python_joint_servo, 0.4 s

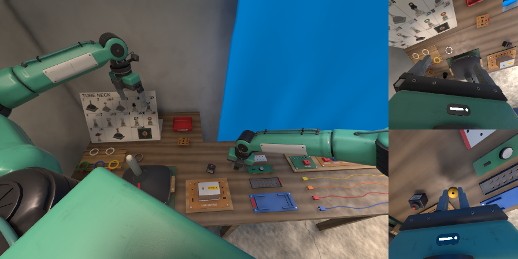R joints 90 6 -125 87 92 -55 -108, 545 19 59, 0 0 -100, 14 -99 0, 24. L joints 100 85 -90 110 94 -99 25, 469 511 351, 0 0 -100, 0 -100 0, 110. Torso joints 686. Base. Camera 127 39 727, 60 31 -73, 46 -89 0
right.servo_j([1.562, 0.108, -2.184, 1.512, 1.600, -0.958, -1.886])
right.gripper.move(0.024)
left.servo_j([1.741, 1.482, -1.575, 1.915, 1.641, -1.720, 0.439])
left.gripper.move(0.110)
torso.move(0.686)
base.move(0.000, 0.000, 0.000)

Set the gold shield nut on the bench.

right.servo_j([1.471, 0.098, -2.179, 1.442, 1.531, -0.946, -1.877])
right.gripper.move(0.000)
left.servo_j([1.742, 1.481, -1.574, 1.916, 1.641, -1.722, 0.440])
